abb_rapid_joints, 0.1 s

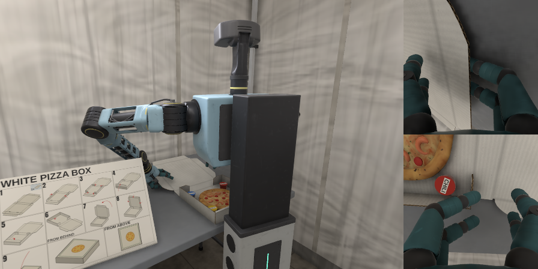R joints 48 34 -68 120 58 -102 58, 359 -81 102, 1 1 -100, 95 31 1, 40, tips 19 5 124, 19 61 131, -19 64 131, -19 5 121. L joints 87 62 -131 105 99 -15 -54, 455 207 14, 31 -50 -81, -5 84 -54, 49, tips 18 -5 124, 19 -70 129, -19 -71 129, -19 -3 122. Torso joints 736. Base. Camera -671 452 548, 90 -38 -23, -39 -92 1
T_ROB_R: MoveAbsJ [48.3,34.0,-67.9,120.0,58.1,-102.3,57.7], vmax, fine, tool0;
T_ROB_R: g_MoveTo 40.1;
T_ROB_R: Set_thumb [18.8,4.9,124.0];
T_ROB_R: Set_index [18.6,61.2,131.0];
T_ROB_R: Set_middle [-18.6,63.6,130.9];
T_ROB_R: Set_ring [-18.6,4.6,121.5];
T_ROB_L: MoveAbsJ [87.1,62.0,-130.6,104.6,98.5,-14.5,-54.0], vmax, fine, tool0;
T_ROB_L: g_MoveTo 49.3;
T_ROB_L: Set_thumb [18.4,-4.8,124.1];
T_ROB_L: Set_index [18.6,-70.3,129.2];
T_ROB_L: Set_middle [-18.6,-70.8,129.1];
T_ROB_L: Set_ring [-18.6,-3.1,122.3];
Set_torso [735.5];
Set_base [0.0,0.0,0.0];

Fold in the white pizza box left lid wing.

T_ROB_R: MoveAbsJ [47.9,38.1,-67.1,117.7,59.4,-94.4,42.1], vmax, fine, tool0;
T_ROB_R: g_MoveTo 43.2;
T_ROB_R: Set_thumb [18.9,5.0,123.8];
T_ROB_R: Set_index [18.6,65.2,131.0];
T_ROB_R: Set_middle [-18.6,68.6,129.9];
T_ROB_R: Set_ring [-18.6,4.4,122.0];
T_ROB_L: MoveAbsJ [87.2,62.0,-130.7,104.6,98.3,-14.5,-53.8], vmax, fine, tool0;
T_ROB_L: g_MoveTo 49.5;
T_ROB_L: Set_thumb [18.2,-5.1,124.3];
T_ROB_L: Set_index [18.6,-69.8,129.6];
T_ROB_L: Set_middle [-18.6,-69.9,129.1];
T_ROB_L: Set_ring [-18.6,-4.1,120.3];
Set_base [-0.1,0.0,0.0];
